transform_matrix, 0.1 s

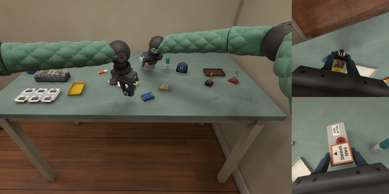R 1058 -154 78, 60 12 -79, 20 -98 0, 64. L 757 -12 90, 12 -11 -99, 64 77 -1, 34. Camera 151 -12 534, 78 -11 -62, -13 -99 0
right matrix: 0.774 0.196 0.602 1.058 0.155 -0.981 0.120 -0.154 0.614 0.001 -0.790 0.078; gripper: 0.064
left matrix: -0.758 0.640 0.124 0.757 0.630 0.768 -0.112 -0.012 -0.167 -0.007 -0.986 0.090; gripper: 0.034

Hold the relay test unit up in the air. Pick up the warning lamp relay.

right matrix: 0.738 0.357 0.573 1.036 0.281 -0.934 0.220 -0.159 0.614 -0.001 -0.789 0.077; gripper: 0.054
left matrix: -0.714 0.662 0.229 0.764 0.624 0.750 -0.221 -0.029 -0.318 -0.015 -0.948 0.111; gripper: 0.025
